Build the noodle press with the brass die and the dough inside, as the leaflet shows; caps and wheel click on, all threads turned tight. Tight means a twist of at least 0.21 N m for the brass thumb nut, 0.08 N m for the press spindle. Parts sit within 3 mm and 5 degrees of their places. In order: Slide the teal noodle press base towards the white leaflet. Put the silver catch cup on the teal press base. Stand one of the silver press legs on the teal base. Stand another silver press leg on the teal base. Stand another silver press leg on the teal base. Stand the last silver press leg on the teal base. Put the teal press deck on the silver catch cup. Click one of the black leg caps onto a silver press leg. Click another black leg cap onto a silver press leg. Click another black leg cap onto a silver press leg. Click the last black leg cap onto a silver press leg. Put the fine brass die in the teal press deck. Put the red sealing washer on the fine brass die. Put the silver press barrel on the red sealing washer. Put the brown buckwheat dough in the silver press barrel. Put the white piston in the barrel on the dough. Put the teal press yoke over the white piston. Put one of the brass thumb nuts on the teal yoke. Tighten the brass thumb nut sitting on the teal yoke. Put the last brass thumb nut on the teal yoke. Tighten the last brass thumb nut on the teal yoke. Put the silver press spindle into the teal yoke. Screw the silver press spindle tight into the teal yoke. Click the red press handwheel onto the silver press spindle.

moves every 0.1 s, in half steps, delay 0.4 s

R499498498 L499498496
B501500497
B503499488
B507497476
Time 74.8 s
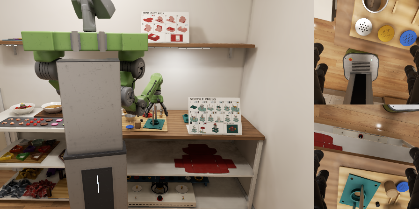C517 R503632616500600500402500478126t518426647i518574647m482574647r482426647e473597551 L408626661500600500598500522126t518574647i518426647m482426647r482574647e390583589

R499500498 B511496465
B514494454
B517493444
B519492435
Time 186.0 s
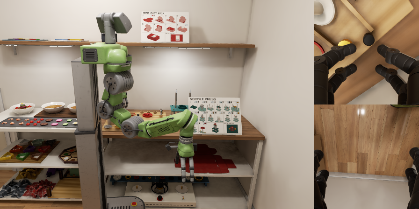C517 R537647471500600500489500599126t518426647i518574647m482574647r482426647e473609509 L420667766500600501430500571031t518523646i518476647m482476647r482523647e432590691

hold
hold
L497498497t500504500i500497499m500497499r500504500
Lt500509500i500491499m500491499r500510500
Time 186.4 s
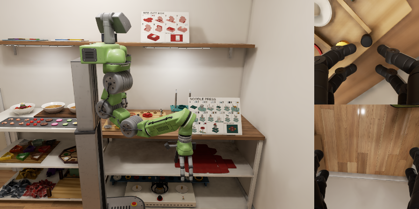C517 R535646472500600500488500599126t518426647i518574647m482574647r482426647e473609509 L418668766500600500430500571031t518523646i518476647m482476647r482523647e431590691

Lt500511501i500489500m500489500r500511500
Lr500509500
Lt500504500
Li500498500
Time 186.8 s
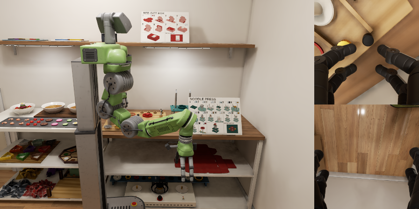C517 R536647472500600500488500599126t518426647i518574647m482574647r482426647e473609509 L419667766500600500430500571034t518525646i518475647m482475647r482525647e431590691

hold
hold
L497498497500486500500
L496498495500472500500
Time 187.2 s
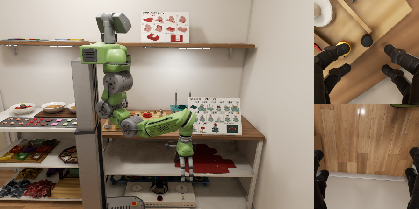C517 R536647472500600500488500599126t518426647i518574647m482574647r482426647e473609509 L419667766500600500430500571053t518535647i518466647m482466647r482534647e431590691

L496498495500464500500
L496498495500462500500
L494496496500462500500
L494498496500462500500
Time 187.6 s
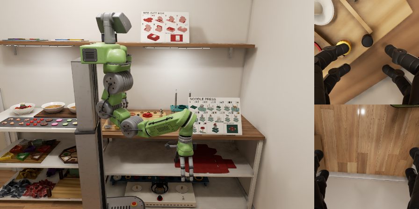C517 R536647472500600500488500599126t518426647i518574647m482574647r482426647e473609509 L418667766500600500423500564053t518535646i518465647m482465647r482535647e431590691

L496498495500462500500
L496498495500462500500
L496498495500462500500
L496498495500462500500
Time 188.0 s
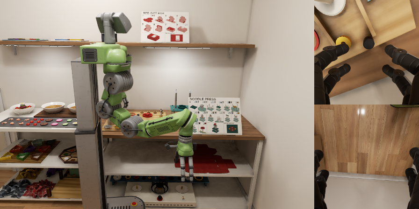C517 R536647472500600500488500599126t518426647i518574647m482574647r482426647e473609509 L417667766500600500409500541053t518535646i518465647m482465647r482535647e431591691

L496498495500462500500
L496498495502462499500
L496498495502462499500
L496498495500462500500
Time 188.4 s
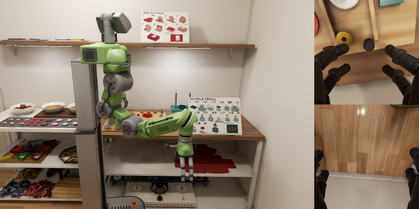C517 R536647472500600500488500599126t518426647i518574647m482574647r482426647e473609509 L417667765500600500401500517053t518535646i518465647m482465647r482535647e430592690

L495498498500462500500
L494498496500462500500
L496500495500462500500
L496498495500462500500
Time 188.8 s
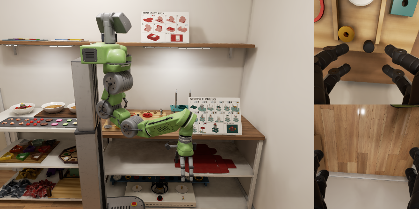C517 R536647472500600500488500599126t518426647i518574647m482574647r482426647e473609509 L416667765500600500401500486053t518535646i518465647m482465647r482535647e430594689

L494498496500462500500
L494498496500462500500
L496498495500462500500
L496498495500462500500
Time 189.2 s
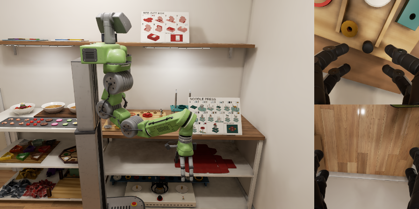C517 R536647472500600500488500599126t518426647i518574647m482574647r482426647e473609509 L415667764500600500409500459053t518535646i518465647m482465647r482535647e430595689

L496498495500462500500
L496498495500462500500
L496498495500462500500
L496498495502462499500
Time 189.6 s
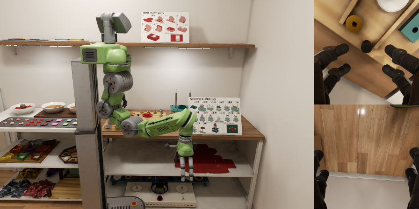C517 R536647472500600500488500599126t518426647i518574647m482574647r482426647e473609509 L414667764500600500424500435053t518535646i518465647m482465647r482535647e429596689

L494498496502462499500
L496498495500462500500
L496496495500462500500
L496498495500462500500
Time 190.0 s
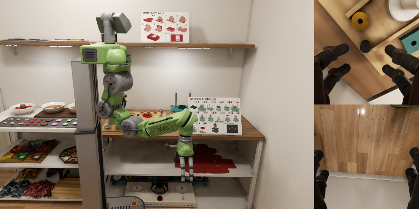C517 R536647472500600500488500599126t518426647i518574647m482574647r482426647e473609509 L413667763500600500445500417053t518535646i518465647m482465647r482535647e429597688

L494500496500462500500
L495498498500462500500
L496498495500462500500
L496498495502464499500
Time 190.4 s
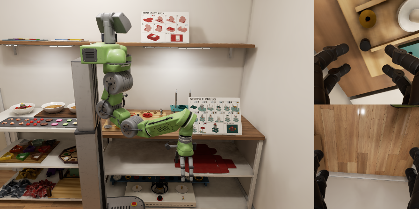C517 R536647472500600500488500599126t518426647i518574647m482574647r482426647e473609509 L412667763500600500467500406053t518535646i518465647m482465647r482535647e429597688

L496498495502464499500
L496498495500468500500
L497498497500480500500
hold
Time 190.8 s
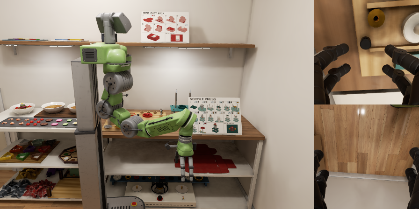C517 R536647472500600500488500599126t518426647i518574647m482574647r482426647e473609509 L412667763500600500494500400053t518535646i518465647m482465647r482535647e428597688

hold
hold
L497516499t500495500i500506500m500506500r500494500
L495534498499500498500t500489500i500511500m500511500r500489500
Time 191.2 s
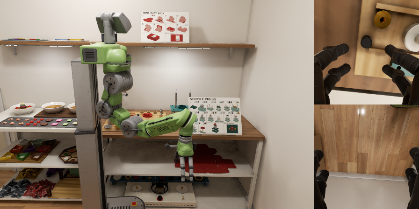C517 R536647472500600500488500599126t518426647i518574647m482574647r482426647e473609509 L411667762500600500513500401053t518535646i518465647m482465647r482535647e428598687

L497544497t500488500i500512500m500512500r500488500
L499540498500500500500t500488500i500513500m500513500r500488500
L499526498t500488500i500513500m500513500r500488500
Lt500492500i500509500m500509500
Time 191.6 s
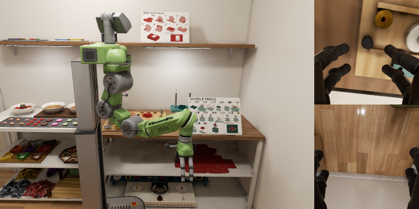C517 R536647472500600500488500599126t518426647i518574647m482574647r482426647e473609509 L411671762500600500513500401045t518530646i518469647m482469647r482531647e428597688

Lt500490496i500515494m500516494r500485494
Lt500478488i500533481m500532481r500468482
Lt500466479i500547465m500543467r500457468
L501494497t500465477i500547464m500536470r500463471
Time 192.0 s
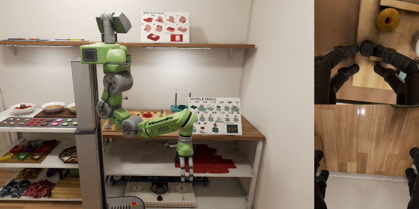C517 R536647472500600500488500599126t518426647i518574647m482574647r482426647e473609509 L410677762500600500513500401018t518517647i518482647m482484647r482517647e427595690

L503476497t500465477i500547463m500536471
L509458496500502500500t500464477i500548463m500537471r500464472
L527454492500506500500
L551462486500508500500t500465478
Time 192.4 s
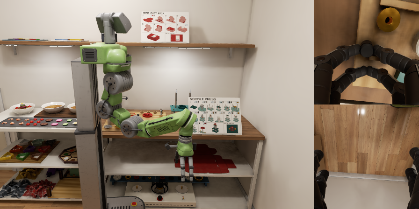C517 R536647472500600500488500599126t518426647i518574647m482574647r482426647e473609509 L410676762500600500513500401013t518514645i518485645m482496641r482505641e427595689

L579468480500512500500
L599468477500516500500
L610468477498518501500
L612468476498516501500
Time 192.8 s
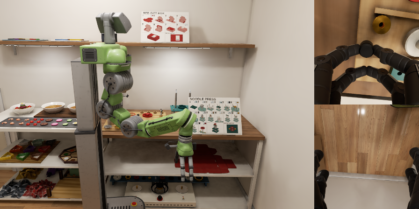C517 R536647472500600500488500599126t518426647i518574647m482574647r482426647e473609509 L416668761500600500509500400013t518514645i518485645m482496641r482505641e431601685

L609468475499516498500
L607470476499518498500
L607468476499518498500
L609468475499518498500
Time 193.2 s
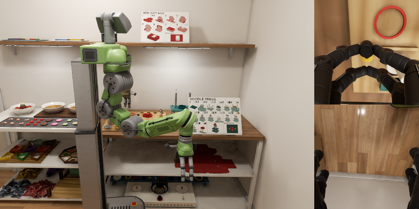C517 R536647472500600500488500599126t518426647i518574647m482574647r482426647e473609509 L438662757499600500498500400013t518514645i518485645m482496641r482505641e441608680

L609468475500516500500
L608466477500516500500
L607466476497518499500
L607466476497518499500
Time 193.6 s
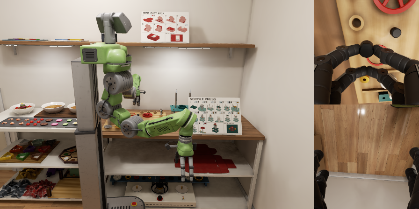C517 R536647472500600500488500599126t518426647i518574647m482574647r482426647e473609509 L458656752500600501487501401013t518514645i518485645m482496641r482505641e449609677

L607466476500516500500
L606466476502516499500
L605468475499518498500
L607466476499518498500
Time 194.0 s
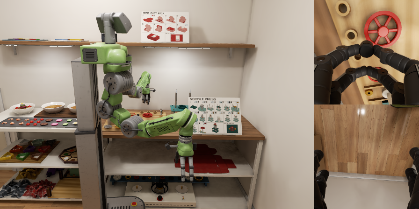C517 R536647472500600500488500599126t518426647i518574647m482574647r482426647e473609509 L484649747499600500473500404013t518514645i518485645m482496641r482505641e462606676

L607466476499518498500
L606468476500516500500
L601468476502516499500
L595474477501516497500
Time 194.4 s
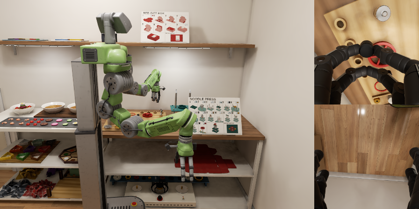C517 R536647472500600500488500599126t518426647i518574647m482574647r482426647e473609509 L504643743499600500462500407013t518514645i518485645m482496641r482505641e470602676

L572492481499512498500
L551512486499508498500
L529532491
L514540496501502497500
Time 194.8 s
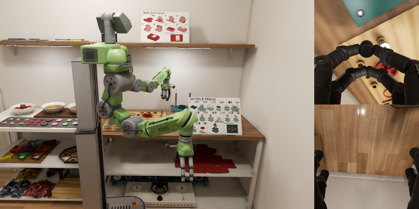C517 R536647472500600500488500599126t518426647i518574647m482574647r482426647e473609509 L526637739499600500451500413013t518514645i518485645m482496641r482505641e483594677

L504528498
hold
hold
hold
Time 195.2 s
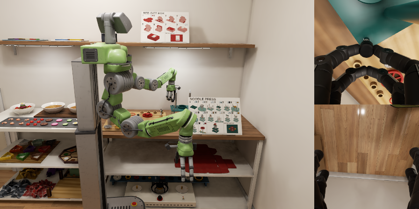C517 R536647472500600500488500599126t518426647i518574647m482574647r482426647e473609509 L537642736500600500447499415013t518514645i518485645m482496641r482505641e490591676

L497498497
hold
L495498498
hold
hold
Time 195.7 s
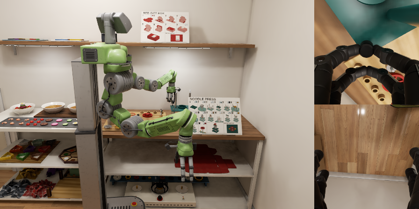C517 R536647472500600500488500599126t518426647i518574647m482574647r482426647e473609509 L537644736500600500447500415013t518514645i518485645m482496641r482505641e490592676

hold
L497498497
L497502497
L497508497
L497510497
L497514497
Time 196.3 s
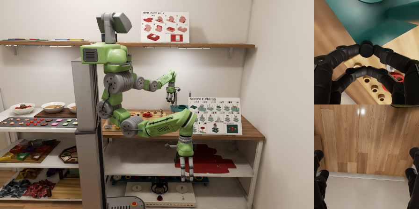C517 R536647472500600500488500599126t518426647i518574647m482574647r482426647e473609509 L536644736500600500447500415013t518514645i518485645m482496641r482505641e489592676

L497518499
L499528498
L499536498
L498538496
